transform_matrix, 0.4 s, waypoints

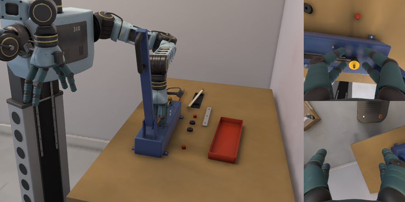R 329 -262 304, 0 0 -100, 0 100 0, 112, tips 19 -66 131, 19 66 131, -19 66 131, -19 -66 131. L 444 125 101, 6 3 -100, 45 -90 0, 36, tips 19 26 131, 19 -26 131, -19 -26 131, -19 26 131. Base. Camera 1034 -813 640, -51 77 -38, 82 57 3
right matrix: -1.000 0.000 -0.001 0.329 0.000 1.000 0.002 -0.262 0.001 0.002 -1.000 0.304; gripper: 0.112; thumb: 0.019 -0.066 0.131; index: 0.019 0.066 0.131; middle: -0.019 0.066 0.131; ring: -0.019 -0.066 0.131
left matrix: 0.893 0.445 0.057 0.444 0.445 -0.895 0.029 0.125 0.064 0.000 -0.998 0.101; gripper: 0.036; thumb: 0.019 0.026 0.131; index: 0.019 -0.026 0.131; middle: -0.019 -0.026 0.131; ring: -0.019 0.026 0.131
base: 0.000 0.000 0.000

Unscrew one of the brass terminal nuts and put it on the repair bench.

right matrix: -1.000 0.000 -0.002 0.329 0.000 1.000 0.001 -0.262 0.002 0.001 -1.000 0.304
left matrix: 0.941 0.332 0.064 0.446 0.332 -0.943 0.021 0.123 0.067 0.002 -0.998 0.100; index: 0.019 -0.027 0.131
